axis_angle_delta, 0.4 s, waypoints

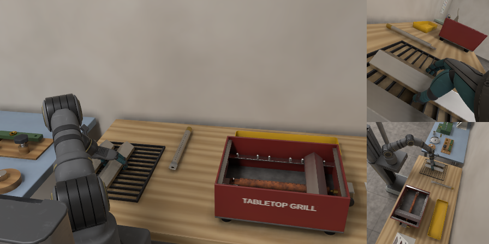R 560 168 844, 42 0 -91, 0 -100 0, 64, tips 13 1 105, 20 78 105, 5 78 106. Base. Camera -502 -377 1621, 85 23 -47, 23 -97 -4

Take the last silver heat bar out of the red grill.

position: 0.0 0.0 3.0; rotation: 0.96 -0.29 -0.02 0.1; gripper: 6.4; thumb: 0.0 0.0 0.0; index: 0.0 0.0 0.0; middle: 0.0 0.0 0.0
base: 0.1 0.1 0.0
